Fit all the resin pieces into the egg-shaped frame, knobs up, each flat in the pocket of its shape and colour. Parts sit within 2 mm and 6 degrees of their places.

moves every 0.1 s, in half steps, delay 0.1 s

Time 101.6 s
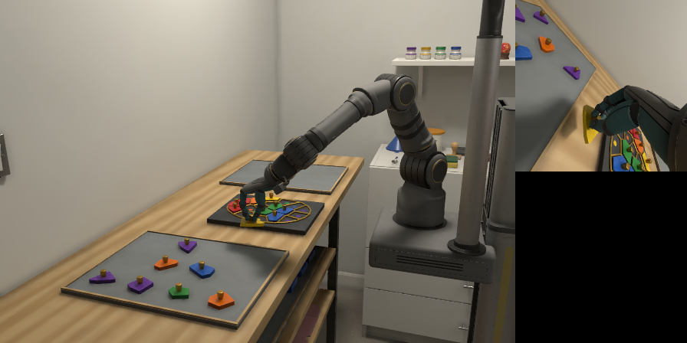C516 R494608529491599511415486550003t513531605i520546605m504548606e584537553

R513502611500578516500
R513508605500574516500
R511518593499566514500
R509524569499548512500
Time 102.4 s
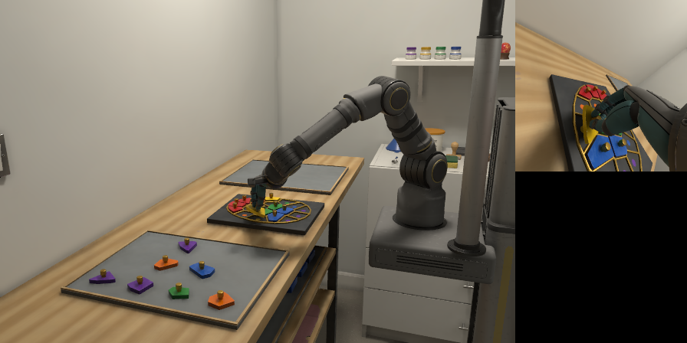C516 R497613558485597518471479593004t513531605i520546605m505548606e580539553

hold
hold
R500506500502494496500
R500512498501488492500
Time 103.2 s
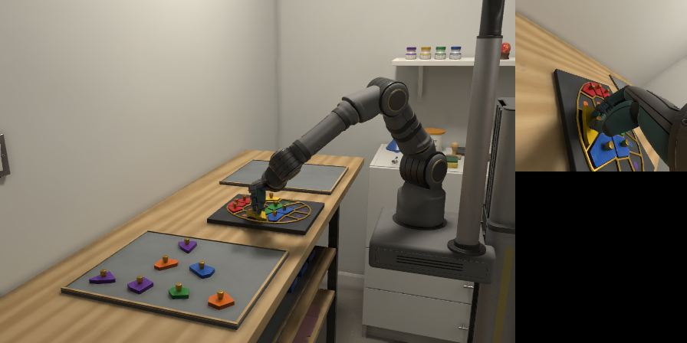C516 R497616558489598518465479591004t513530605i520546605m505548606e579540552

R502504500489500491500
R498506504482500486500
R495510509476500480500
R493510509476500480500
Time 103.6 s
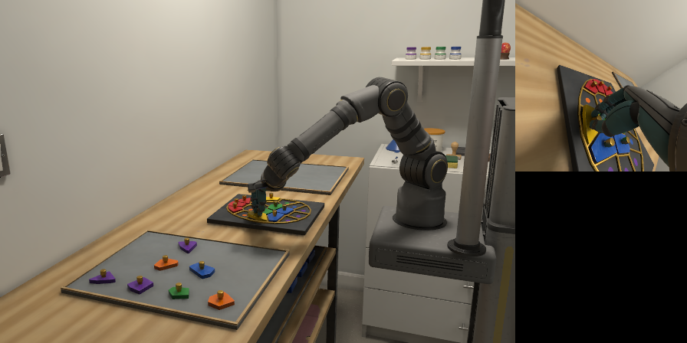C516 R498617557494599513464486592004t513531604i520547605m505549606e579540554

hold
hold
R500500504498500498500t500510498i499496499m500493497
Rt500511497
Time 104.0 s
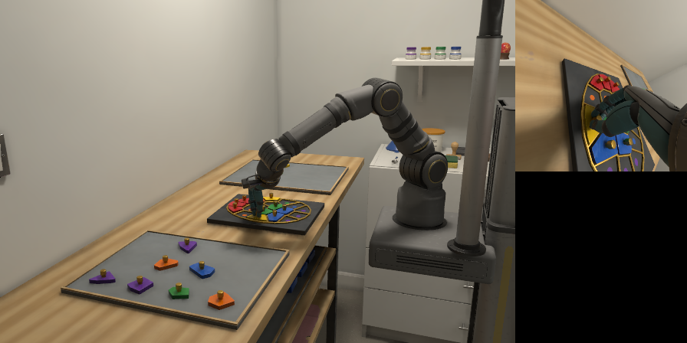C516 R497618558502600502464499593004t513531604i520547605m505548606e577540556

Rt500512496i499495498m500492496
Rt500509497i499496498m500494497
Rt500503499i500499499m500498499
Rt500499500i500501500m500501500
R500498502t500499500i500502500
R500496502t500498500i500502500m500502500
R500490502t500498500i500503500m500503500
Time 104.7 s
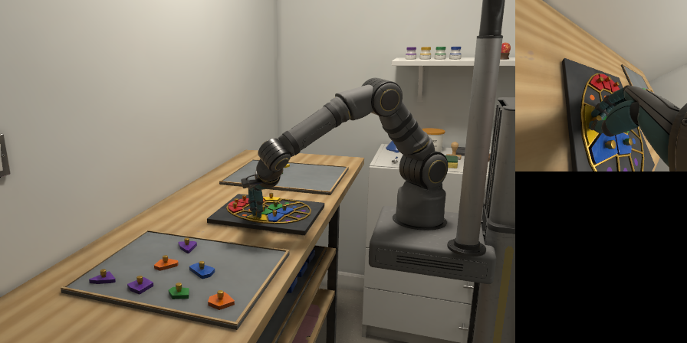C516 R497618558503600502464499593007t513529605i520548605m506550606e577540556

R500484502t500495500i500506500m499506500
R500474504t500490500i500511500m499510500
R501468510t500489499i500512500m500510499
R505472534500496500500i500508500
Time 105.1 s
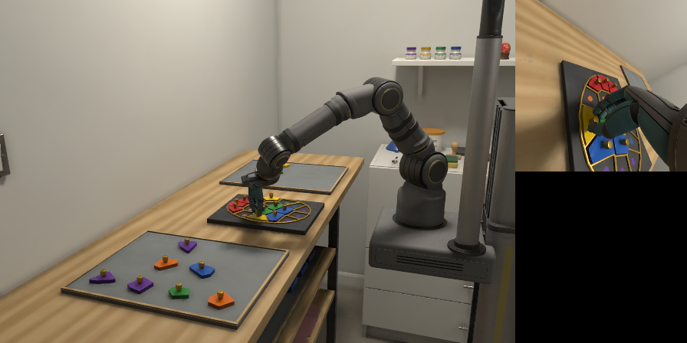C516 R497615558503600502464499593023t513522605i520556605m505558606e578539557

R508480563500492500500t500496500m500503500
R512490603500488500500t500499500
R517494631498486500500
R519498649498484500500
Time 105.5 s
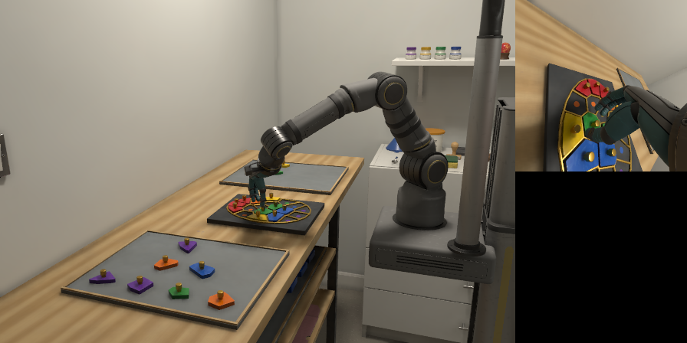C516 R498612567502600502460499592034t513516605i520562605m505563605e581536561

R521498653498482500500
R519498653500480502500
R520498655500482502500
R520500655500482502500
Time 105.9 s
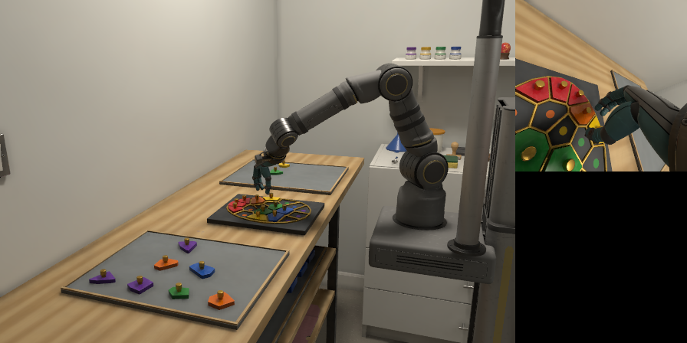C516 R501612593502600501450500587033t513517604i520562605m505563605e587532569

R522500655498482500500
R522498655498482500500
R520498655500482502500
R519500653500482502500
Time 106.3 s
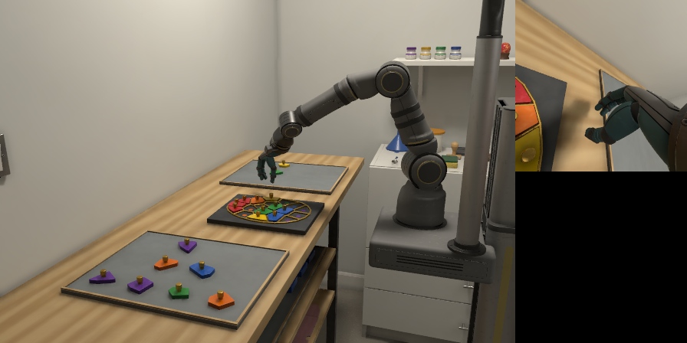C516 R505612620502600500441501581033t513517604i520562605m505563605e589531577

R519500653500480502500
R520500655500480502500
R520500655500482502500
R521506651500482502500
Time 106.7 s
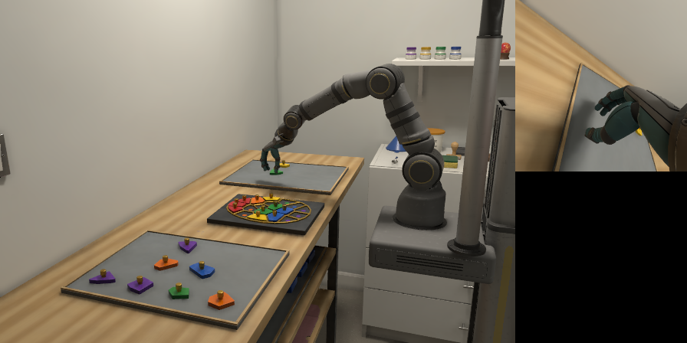C516 R508612647501600500432501573033t513517604i520562605m505563605e586534588

R520512639500484502500
R515518609500486502500
R509518573500490502500
R506514536
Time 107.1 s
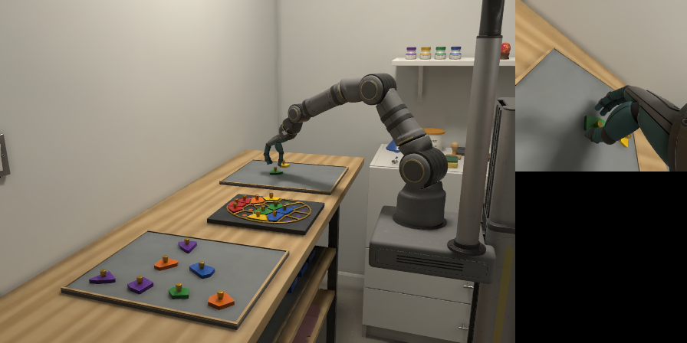C516 R511613672500600500425500566033t513517604i520562605m505563605e585542605

R501508514
R500504502
hold
hold
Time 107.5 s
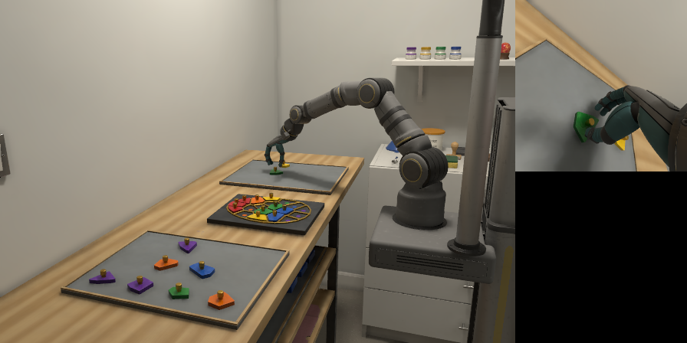C516 R512615677500600500423500564033t513517604i520562605m505563605e585544608

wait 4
R500500498
hold
hold
hold
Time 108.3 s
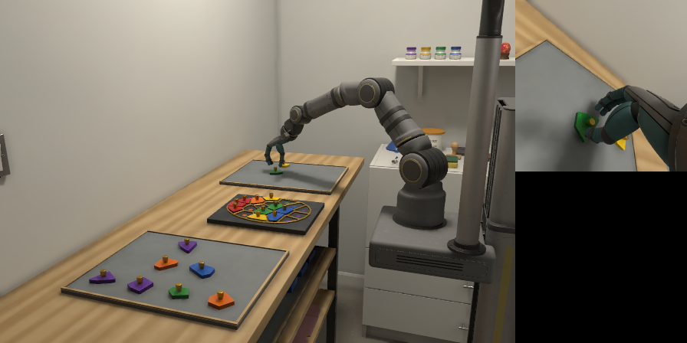C516 R512615677500600500424500564033t513517604i520562605m505563605e586544608

R500508500t500503500i500497500m500497500
R500516500t500505500i500495500m500495500
R500522500t500505500i500495500m500495500
R498520500t500504500i500495500m500495500
R498514500t500504500i500495500m500495500
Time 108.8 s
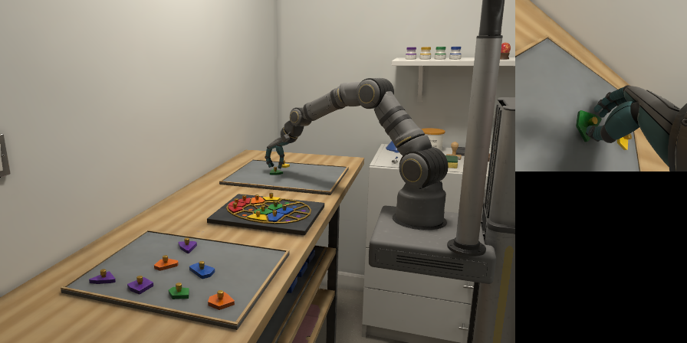C516 R512618676500600500424500564024t513521604i520557605m505558605e585545609

R500508500t500504500i500495500m500495500
Rt500504500i500495500m500495500
Rt500504500i500495500m500495500
Rt500504500i500495500m500495500
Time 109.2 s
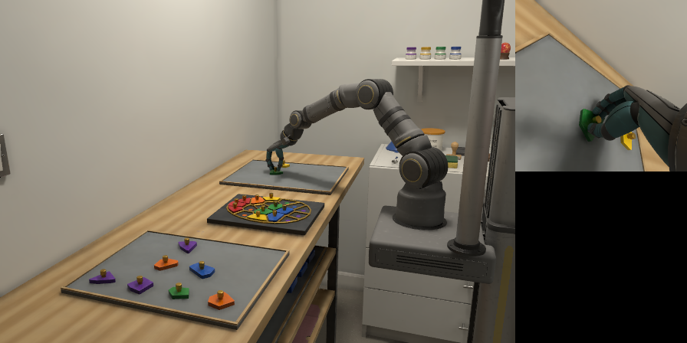C516 R512620676500600500424500564015t513525604i520552605m505552605e585545609

Rt500504500i500495500m500494500
Rt500504500i500494500m500494500
Rt499500500i500494500m500500499
Rt500504499i499499499m500498498
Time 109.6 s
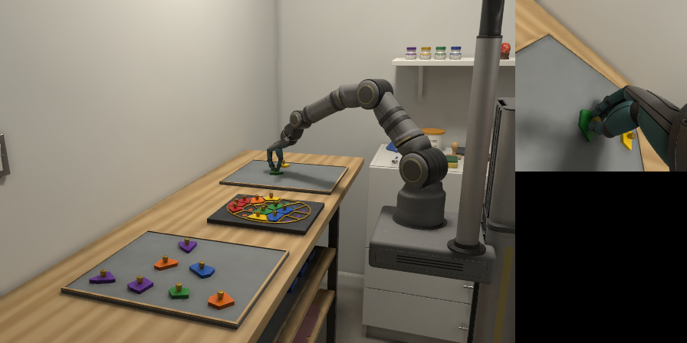C516 R512620676500600500424500564006t513528605i521546606m505547606e585545609

R500498500t500509497i498498498m500496497
R500486500t501509497i499500498
R500470500t501509497i499498499m500495498
R499450492500506500500
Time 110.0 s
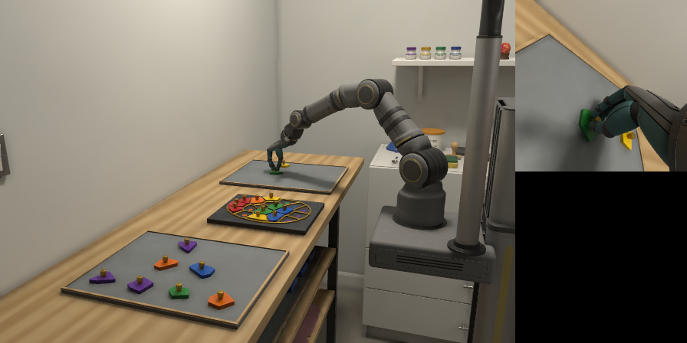C516 R512619676500600500424500564005t513529604i520545605m505548605e585545609

R502440478500514500500t500507498i499496499m500494498
R503450445500532502500
R507468413500552504500
R508486385501570506500
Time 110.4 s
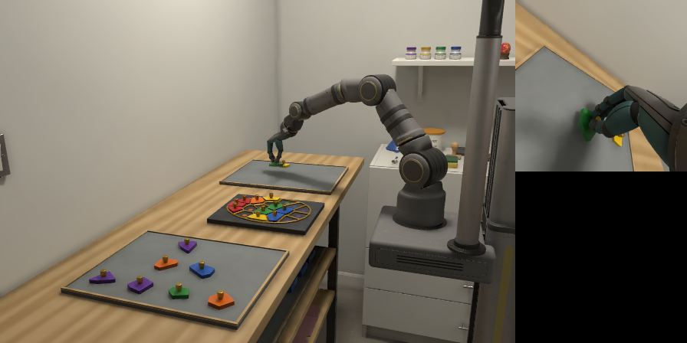C516 R512610673499600500429500570004t514529604i520546605m506548606e586540603

R511494368499580508500t500509497m499494497
R510496364499586508500t500510497i499496499m499493497
R512498362497586508500t500511497
R512498364497588508500i499496498
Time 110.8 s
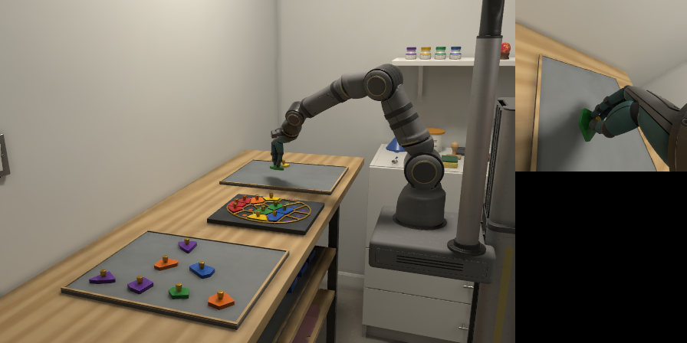C516 R514609648494600500473498596004t514530604i520545605m505547606e585533578

R512498362497588508500
R512500362495586509500
R512500360493586509500
R512500360491586509500
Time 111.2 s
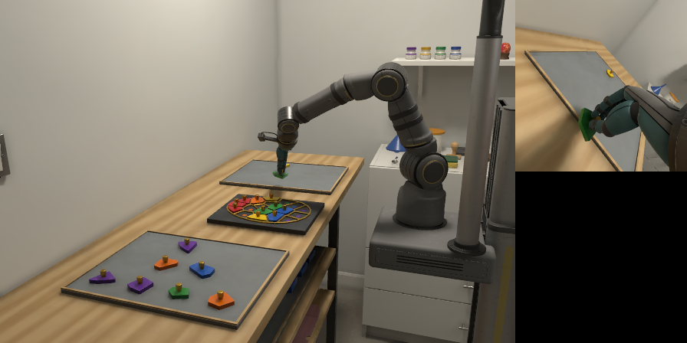C516 R516608624488599503526501597004t514530605i520545605m505547606e586533569

R512502362489586509500
R511510368489580509500
R510520382489572507500
R507526413490552505500
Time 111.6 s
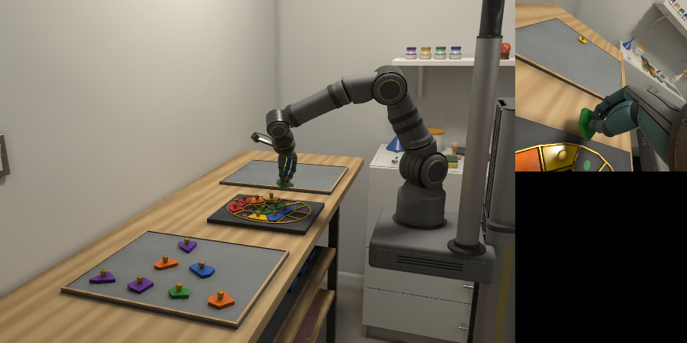C516 R518609600482598504569509572004t514530605i520545605m505547606e582535564

R505526445494532503500
R502520476496516500500t499510497
R501512492t498507497i500498499m500494497
hold
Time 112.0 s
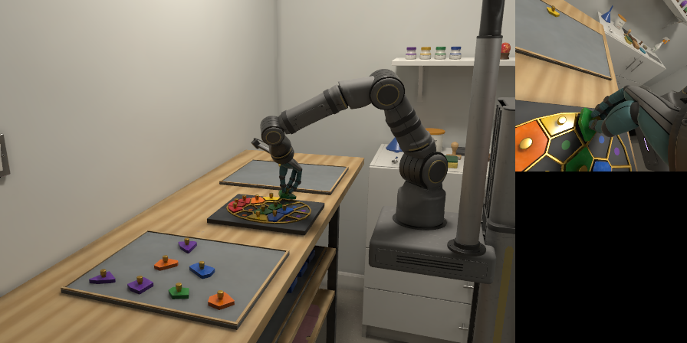C516 R519613590481598505581513557004t514530605i520545605m505547606e580536562

Ri500498500
R500500502
hold
hold
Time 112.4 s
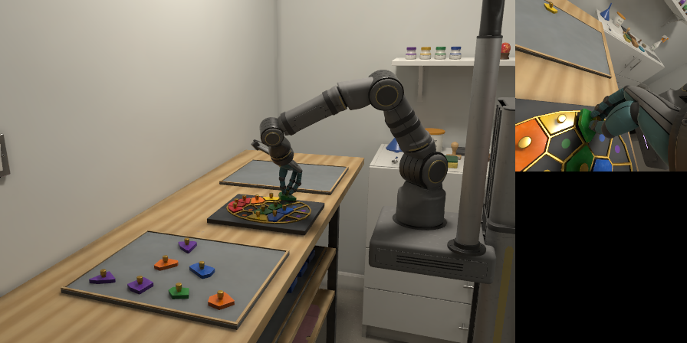C516 R519613590482598505582513556004t513529604i520545605m506547606e580537562

hold
hold
R500500504
hold
hold
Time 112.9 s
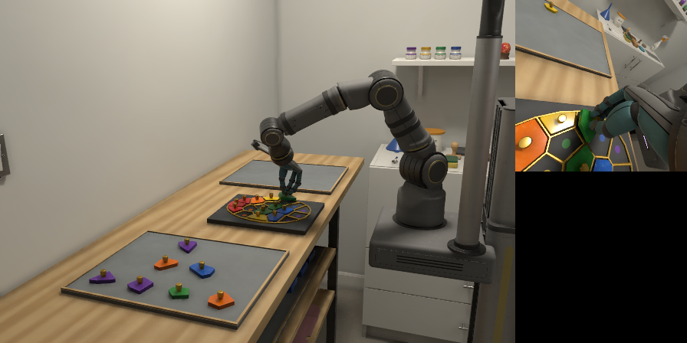C516 R519614590482598505582513556004t513529604i520545605m506547606e580537562

hold
R500504502502492500500
R502510504502486500500
R502514504502486500500
R504510502
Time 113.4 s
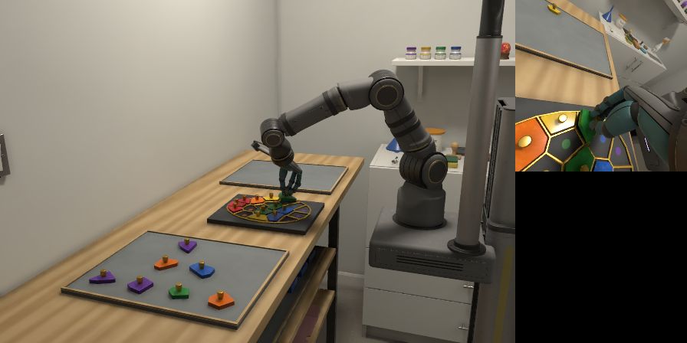C516 R519615591482598505579512560004t513529604i520545605m506547606e580536562

R506506499500496498500
R508504499500500496500
R504504502499500486500
R498508502496500476500
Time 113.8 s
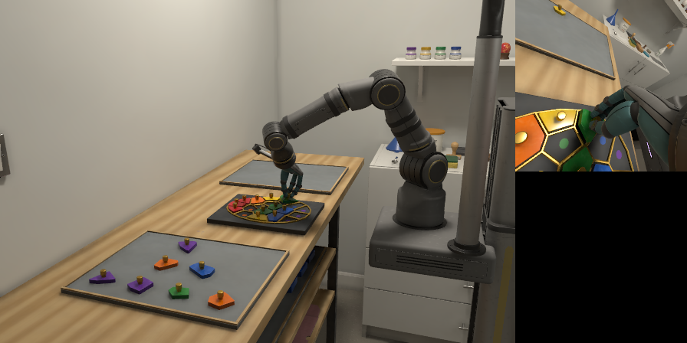C516 R520616590483598504578511562004t513529604i520545605m506547606e580537561

R492510503495500470500t500509498
R490512505495500470500t500510497
R494510505496500478500t500512496i499498499m499494497
R498506502
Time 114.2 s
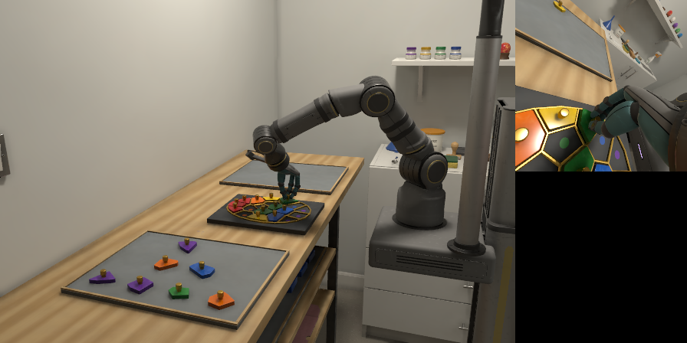C516 R519618591500600502578499562004t513529604i520545605m506547605e572543561

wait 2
R502500502t499508497m500496498
Rt500503500i500499500m500498500
R502498504t500499500i500501500m500501500
R502496504t500499500m500501500
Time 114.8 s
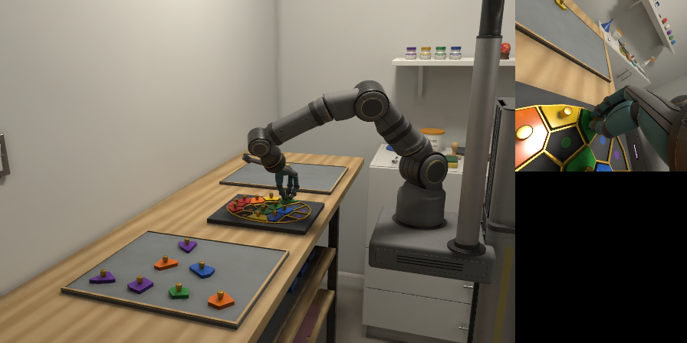C516 R519618591503600501578497562005t513528605i520545605m505547606e571543561

R500492502t500499500i500502500m500502500
R500486502t500498500i500503500m500503500
R500476504t500495500i500508500m500507500
R501468510500498500500t500490500i500514500m500512500
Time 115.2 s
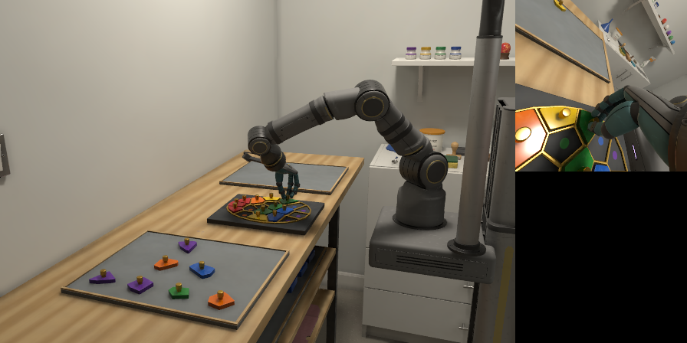C516 R519616591503600501578497562010t513526605i520548605m505550605e571543561

R501470534500490500500t499491500i500513500m500511500
R500480564500480500500t499495500
R503490604500466500500
R503496632498456502500
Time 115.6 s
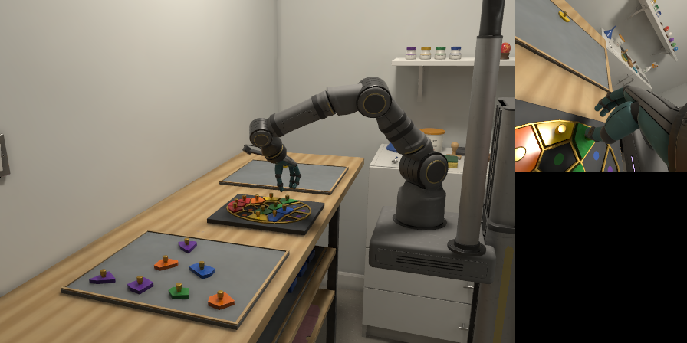C516 R519612598503600501573497568032t513517605i520562605m505561605e573541563

R505498652498450502500
R504500658498448502500
R504500660500448500500
R504498660500448502500
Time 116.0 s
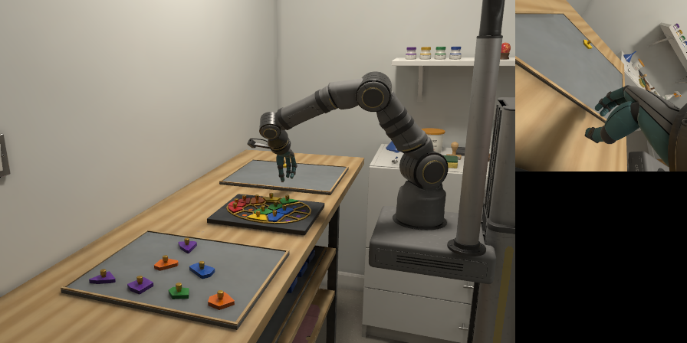C516 R519612624502600500550499586033t513517605i520562605m505562605e576538569

R504498660500446502500
R504498660500446502500
R504500660500446502500
R504500660500448502500
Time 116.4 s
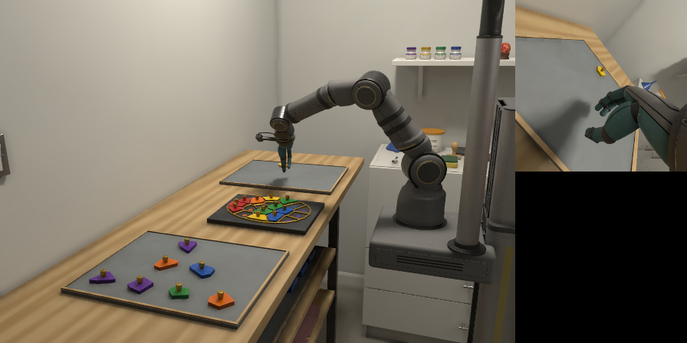C516 R520611655502600500516500599033t513517605i520562605m505562605e575539582

R504500660500448502500
R504500660500448504500
R504506656500448504500
R505512646500452504500
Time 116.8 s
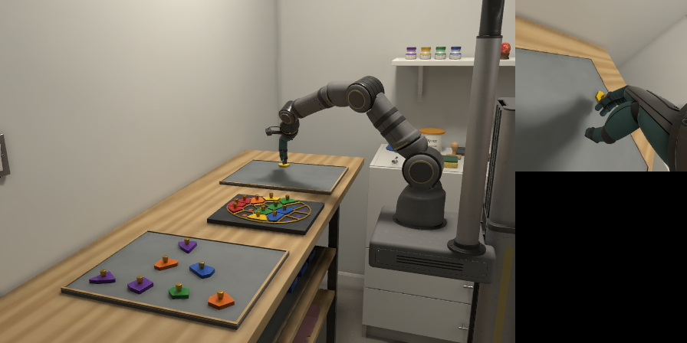C516 R521612683502600499485501599033t513517605i520562605m505562605e575545599

R504518614500462504500
R504518578500474504500
R500514540
R500508516
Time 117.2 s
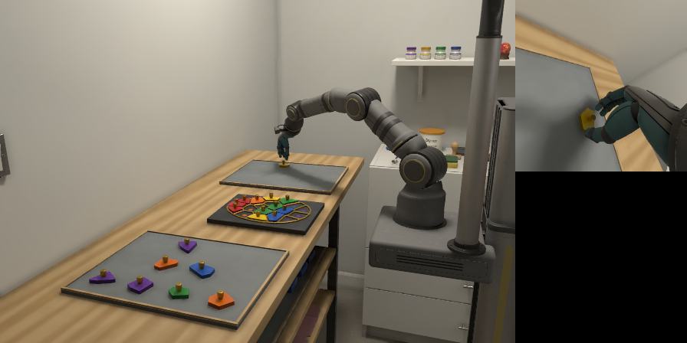C516 R521615698501600499467501594033t513517605i520562605m505562605e577553611

hold
hold
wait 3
R498500498
hold
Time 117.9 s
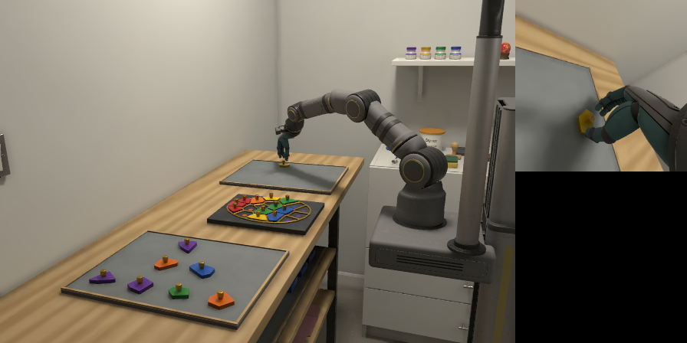C516 R521615700500600500466500594033t513517605i520562605m505562605e577554613

hold
hold
R498508502t500504500i500497500m500497500
R496516502t500506500i500495500m500495500
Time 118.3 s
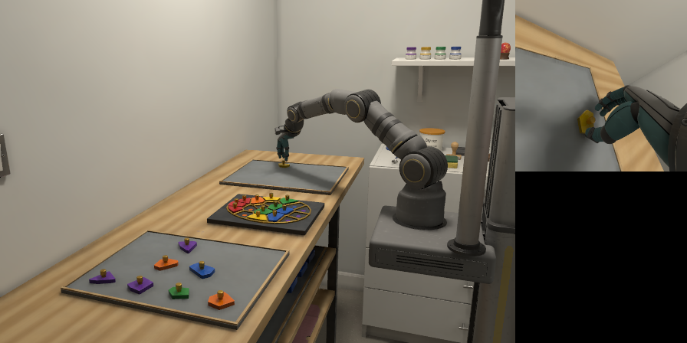C516 R521616699500600500466500594031t513517605i520562605m505561605e577554613

R496522504t500506500i500495500m500495500
R498520502t500505500i500495500m500495500
R500514502t500505500i500495500m500495500
R500508500t500504500i500495500m500495500
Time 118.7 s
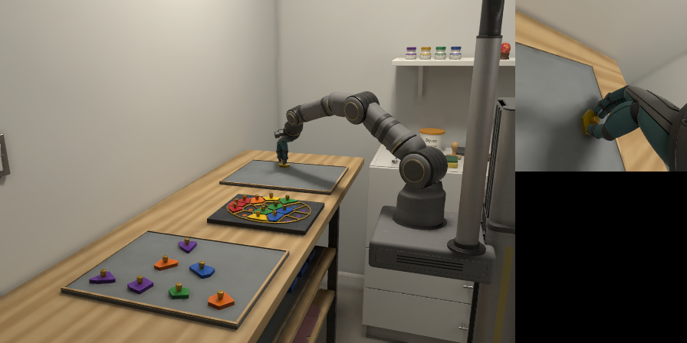C516 R520619700500600500466500594019t513524605i520556605m505556606e577556614

Rt500505500i500495500m500494500
Rt500505500i500495500m500494500
R500500500t500505500i500495500m500494500
Ri500495500m500499500
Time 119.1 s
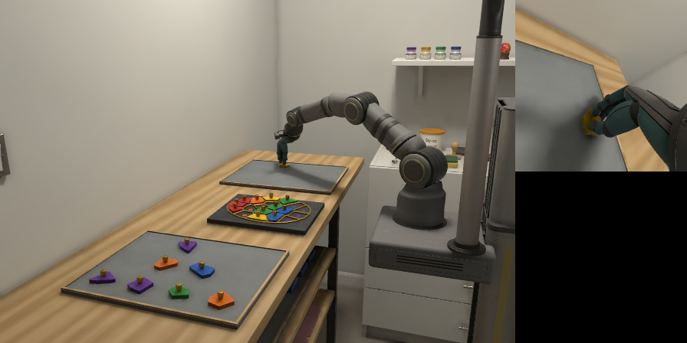C516 R520620700500600500466500594007t513529605i520549605m505549606e576556614

Rt500500499i500495500
Rt500500499i500494500
Rt500507498i499498499m500495498
R500496500t501512497i499498498m500494497
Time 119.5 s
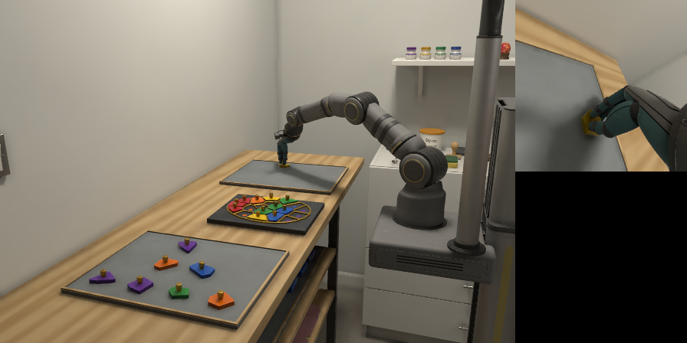C516 R520620700500600500466500594006t513529605i521545607m505549606e576556614

R500486500m500494498
R500470500500498500500i499498498
R499450492500494500500t500509498i499497498
R496438478500486498500i499496498
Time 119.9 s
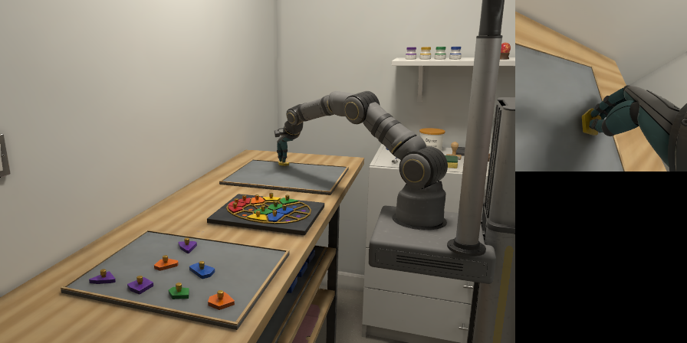C516 R520617700500600499466500594004t513531605i520547606m505549606e577556614

R491448449500468498500i499495498
R484468417498448496500
R481486389496430496500t500509497m500493497
R477494374493422495500t500510496
